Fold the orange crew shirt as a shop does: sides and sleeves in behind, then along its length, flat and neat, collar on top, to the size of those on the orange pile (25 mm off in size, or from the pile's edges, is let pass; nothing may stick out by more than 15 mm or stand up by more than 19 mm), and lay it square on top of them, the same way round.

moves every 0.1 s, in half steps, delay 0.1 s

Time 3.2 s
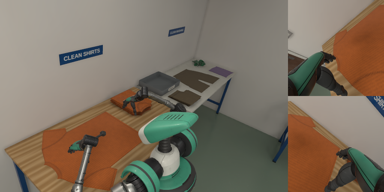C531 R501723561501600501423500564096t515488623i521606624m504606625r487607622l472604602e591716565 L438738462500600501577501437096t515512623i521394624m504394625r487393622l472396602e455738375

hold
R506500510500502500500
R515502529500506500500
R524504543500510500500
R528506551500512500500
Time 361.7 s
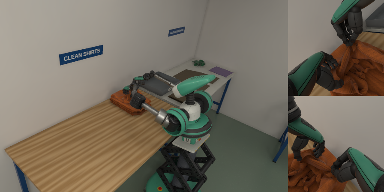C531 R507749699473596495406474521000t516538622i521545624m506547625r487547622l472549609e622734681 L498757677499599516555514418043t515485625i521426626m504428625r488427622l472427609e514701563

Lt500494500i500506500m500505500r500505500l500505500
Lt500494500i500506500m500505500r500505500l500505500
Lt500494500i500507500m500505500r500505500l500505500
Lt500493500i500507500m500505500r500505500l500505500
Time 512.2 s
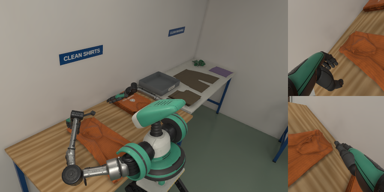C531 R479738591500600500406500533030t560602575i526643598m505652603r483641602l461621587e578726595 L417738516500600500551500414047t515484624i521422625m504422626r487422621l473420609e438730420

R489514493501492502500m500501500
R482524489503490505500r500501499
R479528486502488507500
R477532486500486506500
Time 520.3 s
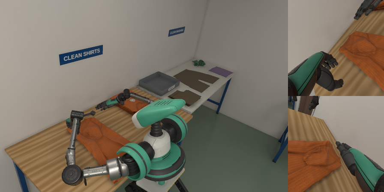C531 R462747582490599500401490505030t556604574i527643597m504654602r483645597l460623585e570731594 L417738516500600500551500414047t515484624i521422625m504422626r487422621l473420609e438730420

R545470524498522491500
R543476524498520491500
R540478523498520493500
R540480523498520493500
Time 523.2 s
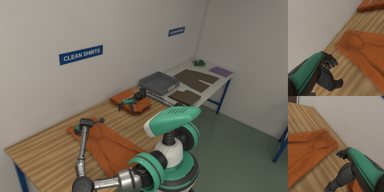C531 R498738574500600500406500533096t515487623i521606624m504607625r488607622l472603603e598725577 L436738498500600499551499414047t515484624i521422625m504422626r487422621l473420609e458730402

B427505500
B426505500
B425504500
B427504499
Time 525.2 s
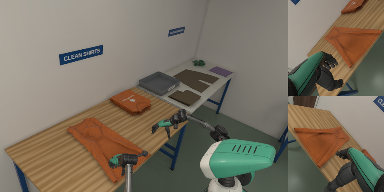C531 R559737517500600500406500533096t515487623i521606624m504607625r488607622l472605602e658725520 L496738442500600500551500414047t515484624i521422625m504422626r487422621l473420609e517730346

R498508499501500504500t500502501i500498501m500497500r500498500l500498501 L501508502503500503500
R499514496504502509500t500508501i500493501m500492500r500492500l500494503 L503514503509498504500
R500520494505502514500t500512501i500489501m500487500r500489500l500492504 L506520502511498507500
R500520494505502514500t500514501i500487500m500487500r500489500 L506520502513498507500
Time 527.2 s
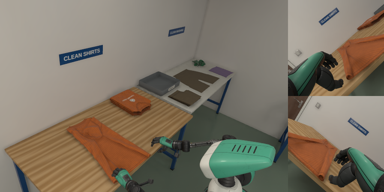C531 R553767513450583523425445536046t515516624i521578625m504578625r488579622l472580609e679741515 L498766449468584544550555433047t515484624i521422625m504422626r487422621l473420609e529743325

R494538500509506515500 L498536508514498510500
R494536500507504514500 L496534509512498509500
R493534502507504512500 L496532509512498509500
R493532502507504512500 L496530509512498509500
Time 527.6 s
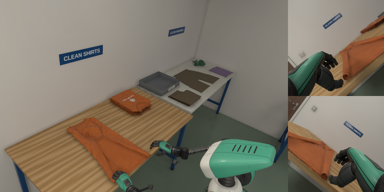C531 R552774513442576529432435535047t515516624i521578625m504578625r488579622l472580609e679747512 L497773451461576551546564439047t515484624i521422625m504422626r487422621l473420609e533750325

R495528503506504510500 L496526507510498509500
R495526503506504510500 L496524507509498506500e514532508
R495524503506504510500 L496522507509498506500e514528508
R496524501504504507500 L498522506507498506500
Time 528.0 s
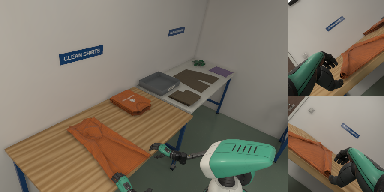C531 R550780514437570534438429533047t515516624i521578625m504578625r488579622l472580609e678753510 L495778453456570556543571445047t515484624i521422625m504422626r487422621l473420609e536758327

R498514501503502505500 L497512503
hold
L500500500502500501500
hold
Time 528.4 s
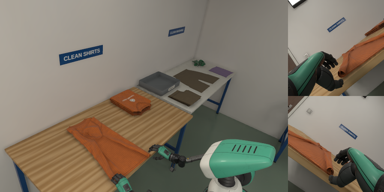C531 R550783514435567536442426533047t515516624i521578625m504578625r488579622l472580609e678756508 L495781454454567558542574447047t515484624i521422625m504422626r487422621l473420609e538761328

hold
hold
R498500501 L499498504
R493500502501502502500 L496498507501500502500
R489500503503502505500 L495498511503500503500
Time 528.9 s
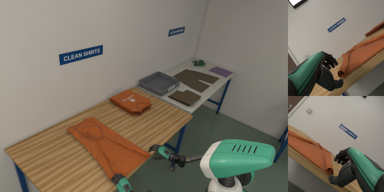C531 R550783514435567536442426533047t515516624i521578625m504578625r488579622l472580609e677756508 L495781454454567558542575448047t515484624i521422625m504422626r487422621l473420609e539762328

R489500503503502505500 L493498513503500503500
R486500505503502505500 L492496516503500503500
R485500509 L489496518503500503500
R483500510501500502500 L489496520503500503500
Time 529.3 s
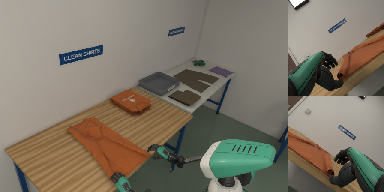C531 R547783515434564539444423532047t515516624i521578625m504578625r488579622l472580609e675759507 L493781457452565560540576449047t515484624i521422625m504422626r487422621l473420609e539764331

R480498511 L487498519
R480498511 L485498519
R482498512 L483498518
R484500512 L485500517
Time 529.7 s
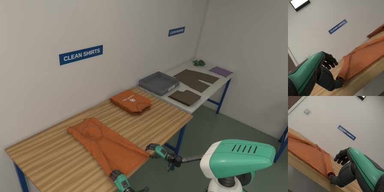C531 R543783517433563539445422531047t515516624i521578625m504578625r488579622l472580609e672760507 L491780461452563561539578450047t515484624i521422625m504422626r487422621l473420609e539767335

R485500511 L488500515
R487500511e484500504 L488500513
R489498510e488498505 L489500512
R494500507e493498502 L492500506
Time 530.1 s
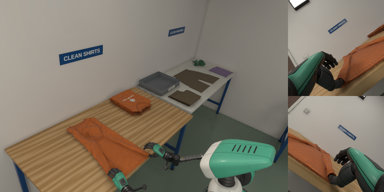C531 R540783519433563539445422531047t515516624i521578625m504578625r488579622l472580609e669761507 L488781464452563560539577450047t515484624i521422625m504422626r487422621l473420609e538768339

R498498501 L497498503
hold
hold
hold
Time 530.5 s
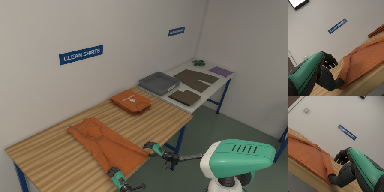C531 R539783520433563539445422531047t515516624i521578625m504578625r488579622l472580609e669761507 L487781465452563561539577450047t515484624i521422625m504422626r487422621l473420609e537768340

R501502498t500505500i500496500m500496500r500495500l500495500 L501502498t500495500i500505500m500506500r500505500l500505500
R502504499 L501504496
R502504499498500499500i500496500m500496500r500495500l500496500 L503504497t500495500i500505500m500506500r500505500l500505500
R502504499t500504500i500496500m500496500r500494500l500495500 L502504499499500498500t500496500i500505500m500506500r500505500l500505500
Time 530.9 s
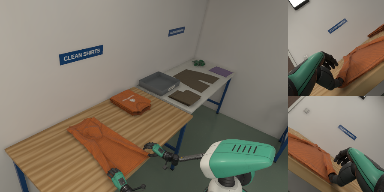C531 R539784520433563539445423531039t515520624i521574625m504574625r488574622l472576609e669761507 L487781465452563561539577450038t515480624i521427625m504428626r487426621l473424609e538768339

R502504499499500498500i500496500m500496500l501495500 L502506499t500496500i500504500m500506500r500505500l500505500
R502504499t500503500i500496500m500496500r500494500l501495500 L501506498t500496500i500504500m500506500r500505500l500505500
R502504499t500504500i500496500m500496500r500494500l500495500 L503506497498500499500t500495500i500504500m500506500r500505500l500505500
R502504499499500498500i500496500m500496500r500494500l500495500 Lt500495500i500504500m500506500r500505500l500505500
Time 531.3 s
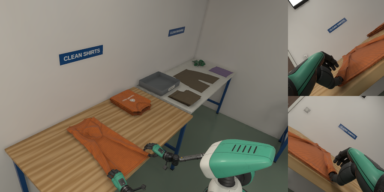C531 R540785520434564538444423532031t515523624i521569625m504569625r488568622l473570609e669761507 L487782465452564560540577450027t515476625i521432625m504435626r487432621l472430609e538768339

R502504499t500504500i500496500m500496500r500494500l500495500 L501504496498500499500t500495500i500505500m500506499r500505500l500505500
R502504499t500504500i500496500m500496500r500494500l500494500 L501504498t500495500i500505500m500506499r500505500l500505500
R502506499t500504500i500496500m500496500r500494500l500495500 L503506497499500498500t500495500i500505500m500506500r500505500l500505500
R502504499499500498500t500504500i500496500m500496500r500494500l500494500 L502504499t500495500i500505500r500505500l500505500
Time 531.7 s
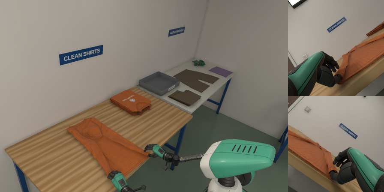C531 R540786520435565538443424533021t515528624i521564625m504564625r488560622l472563609e669761507 L488783464453565559540576449014t515470625i521438625m504443625r487439621l472437609e538768339

R502504499t500504500i500496500m500496500r500494500l500494500 L503504497498500499500t500495500i500505500m500505500r500505500l500505500
R502504499t500504500i500496500m500496500r500494500l500494500 L501504496498500499500t500495500i500505500m500505500r500505500l500505500
R502506499t500504500i500496500m500496500r500494499l500494500 L503506497t500495500i500505500m500505500r500505500l500505500
R502504499499500498500t500505500i500495500m500496500r500494499l500494500 L502504499499500498500t500495500i500505500m500505500r500505500l500505500
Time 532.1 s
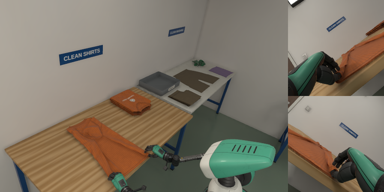C531 R541787519435566538443425533012t515532624i521559625m504559625r488552622l472555610e669761507 L488784463453566559541575448002t515464625i521444625m504449626r487445622l472443609e538767338

R502504499t500505500i500495500m500496500l501494500 L502504499t500494500i500505500m500504500r500505500l500506500
R502500499t500505500i500495500m500496500 Lt500493499i500506499m500504499r500505500l501506500
Rt500505500i500495500m500495500 Lt500491499i500507499r500504500
Rt500506500i500494499m500495500 Lt500491497i500505498m500504498
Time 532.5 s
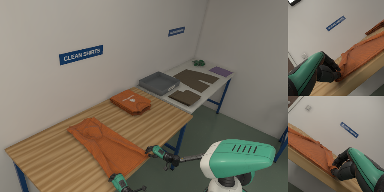C531 R541788519436567537442426534003t515537625i521555626m504554625r488547621l473549610e670761507 L488785463454567558542574448000t515462626i521448626m504450627r487451622l472450610e538767338

Rt500507500i500493499m500495500 Lt501479492i499511496m501508496
Rt500506499i500493498m500494499 Lt503467484i498517492m501511494
Rt501511496m500497498 Lt504464482i498518492
Rt502524491i498486495m501493496 Li498517492
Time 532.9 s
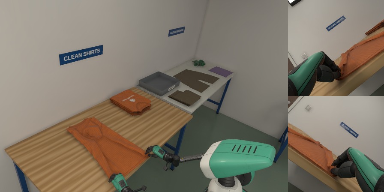C531 R541788519436567537442426534000t515537626i522553627m504551627r488547621l473548610e670761507 L488785463454567558542574448000t514460625i521451625m502453626r487453622l473451609e538767338

Rt503535484i497481492m501491495
Rt504537483i497479491m501490495 Lt505467484
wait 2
R501496498 L504492501
R501490496 L510484503
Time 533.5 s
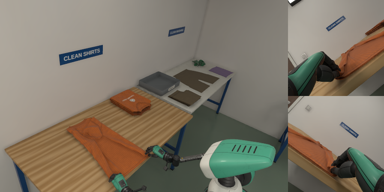C531 R541788519436567537442426534000t516539626i522553626m504552626r488547621l473548610e670761507 L488785463454567558542574448000t514457624i521450626m502452626r487453622l473451609e538767338

R501486496500498500500 L514478504
R501484496 L515480506500502500500e488486499
R500484494500496500500 L516480508
R498486491500496500500 L520482509500502500500
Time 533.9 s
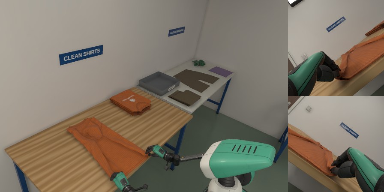C531 R541786518436567537442426533000t516539626i522553626m504552626r488547621l473548610e670760508 L491782464454567558542574448000t514457624i521450626m502452626r487453622l473451609e536766338

R499488489500494500500 L524486512500504500500
R497488487500494500500 L527488515
R496488484500492500500 L530490518500504500500
R494490482500492500500 L532492519500506500500
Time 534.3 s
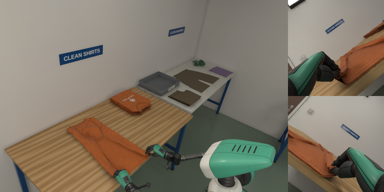C531 R541783516434567534440426531000t516539626i522553626m504552626r488547621l473548610e670759509 L495779467455567559540574447000t514457624i521450626m502452626r487453622l473451609e535765339

R494492482500492500500 L534492521500508500500
R492492481499490502500 L535494524500508500500
R490496481499490502500 L533498523500506500500
R492500483500492500500e495496503 L529500522500506500500
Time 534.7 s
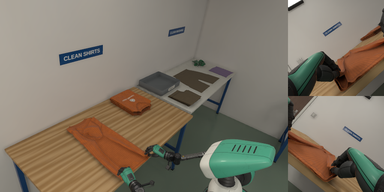C531 R539781512432567530439426528000t516539626i522553626m504552626r488547621l473548610e670758509 L502777471458567561538574445000t514457624i521450626m502452626r487453622l473451609e535766342

R494504484500494500500e493498502 L526504519500506500500
R493506488500494500500 L524510519500506500500
R493512486500494500500 L523516516
R495510488500494500500 L519516515500504500500
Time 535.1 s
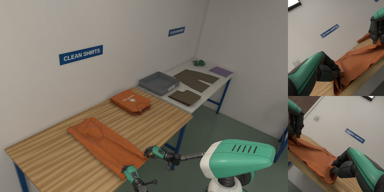C531 R538782509431567527438426525000t516539626i522553626m504552626r488547621l473548610e669758509 L508778475460567563535574443000t514457624i521450626m502451626r487453622l473451609e536768345

R497512489500494500500 L517516515500504500500
R496510491 L515518512500504500500
R494512492500496500500 L515518512500504500500e504506507
R496512493 L514516510500504500500
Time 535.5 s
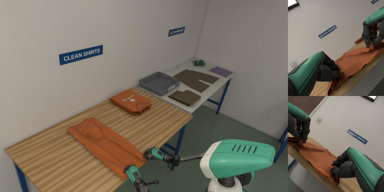C531 R537785507430567524437426522000t516539626i522553626m504552626r488547621l473548610e669760508 L511782478462567564534574442000t514457624i521450626m502451626r487453622l473451609e538771347

R497508495500498500500 L507510506
hold
hold
hold
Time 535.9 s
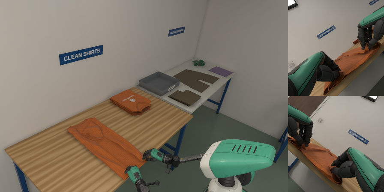C531 R536786506430567523436426521000t516539626i522553626m504552626r488547621l473548610e668761508 L513784480463567564533574442000t514456624i521450626m502451626r487453622l473451609e538772348

hold
hold
L502496501
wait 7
R500498500t503533484i497482492m500491495r499502501l499502500 L500498500t505472486i499515493m503508495r500498501l499498501
R498496501t501511495i499503500m500508500r498517504l496514503 L499496502t503495497i500496500m501493500r499487503l496485503
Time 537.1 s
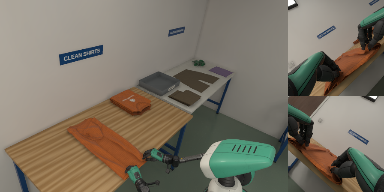C531 R536786506430567523436426521000t516539626i522553626m504552626r488547621l473548610e668761508 L513784480463567564533574442000t514456624i521450626m502451626r487453622l473451609e538772348

R498494501t499477500i499527501m500530501r498535503l498528502 Lt502527502i502471502m501469501r497464502l497468502
R498494499t500465501i500538499m501539500r500539499l500534499 L499496502t501543501i502462501m500460500r498457499l500461497
R498496499t500462501i499532498r501524498l502527497 L499496502t501541500i501466498m502469498r501471497
R498496499t500477498r502510498l502518496 L499496502m502486498r503488498
